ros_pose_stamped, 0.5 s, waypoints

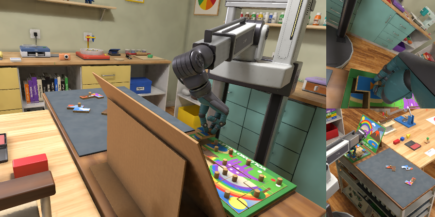R 556 121 59, 2 -3 -100, -73 69 -4, 5, tips 15 38 122, 24 57 122, 6 57 123, -8 29 72, -17 31 64. Base. Camera 1194 398 360, -76 -56 -34, -62 78 9
pose: {position: {x: 0.5561, y: 0.1209, z: 0.0587}, orientation: {x: -0.396, y: 0.918, z: -0.019, w: 0.001}}
gripper: {position: 0.0046}
thumb: {thumb_x: 0.0148, thumb_y: 0.0377, thumb_z: 0.1221}
index: {index_x: 0.0235, index_y: 0.0573, index_z: 0.1218}
middle: {middle_x: 0.0059, middle_y: 0.0574, middle_z: 0.1231}
ring: {ring_x: -0.0081, ring_y: 0.0294, ring_z: 0.0715}
little: {little_x: -0.0174, little_y: 0.0310, little_z: 0.0640}
base: {forward: 0.0000, left: 0.0000, turn_left: 0.000}

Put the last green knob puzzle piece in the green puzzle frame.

pose: {position: {x: 0.5554, y: 0.1204, z: 0.0429}, orientation: {x: -0.396, y: 0.918, z: -0.019, w: 0.001}}
gripper: {position: 0.0000}
thumb: {thumb_x: 0.0149, thumb_y: 0.0414, thumb_z: 0.1210}
index: {index_x: 0.0239, index_y: 0.0565, index_z: 0.1218}
middle: {middle_x: 0.0059, middle_y: 0.0555, middle_z: 0.1223}
ring: {ring_x: -0.0083, ring_y: 0.0293, ring_z: 0.0703}
little: {little_x: -0.0166, little_y: 0.0312, little_z: 0.0644}
base: {forward: -0.0002, left: 0.0000, turn_left: 0.000}
